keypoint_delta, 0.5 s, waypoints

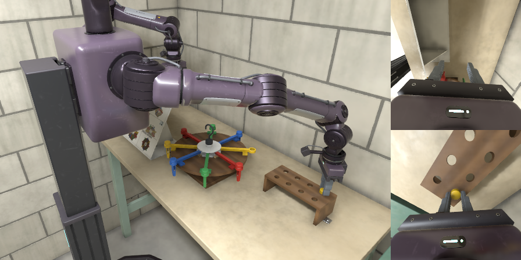R 439 650 771, 1 100 0, 12 0 99, 24. L -103 472 1324, 0 100 0, 83 0 56, 56. Base. Camera 743, 0 47 88, 100 1 0

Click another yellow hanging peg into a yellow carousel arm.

R496423505502500522495500475 L500500500500500500500500501 B500500500
